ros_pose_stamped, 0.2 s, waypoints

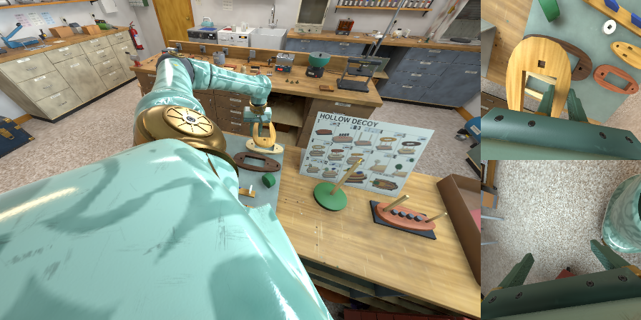R 16 -340 735, -37 -26 -89, 9 94 -31, 110. L 332 591 1016, 0 0 -100, -91 41 0, 25. Base. Head 69 48. Camera 61 74 1484, 24 62 -75, 93 -36 0
right_pose: {position: {x: 0.0158, y: -0.3402, z: 0.7345}, orientation: {x: -0.075, y: -0.969, z: 0.148, w: 0.180}}
right_gripper: {position: 0.1100}
left_pose: {position: {x: 0.3316, y: 0.5906, z: 1.0164}, orientation: {x: 0.543, y: -0.840, z: -0.001, w: 0.002}}
left_gripper: {position: 0.0247}
base: {forward: 0.0000, left: 0.0000, turn_left: 0.000}
head: {pan: 1.207, tilt: 0.845}

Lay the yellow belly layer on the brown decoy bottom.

right_pose: {position: {x: 0.0156, y: -0.3403, z: 0.7349}, orientation: {x: -0.076, y: -0.970, z: 0.146, w: 0.177}}
left_pose: {position: {x: 0.3781, y: 0.5307, z: 1.0691}, orientation: {x: 0.277, y: -0.961, z: 0.002, w: 0.001}}
left_gripper: {position: 0.0009}
base: {forward: -0.0001, left: -0.0003, turn_left: 0.000}
head: {pan: 1.196, tilt: 0.847}
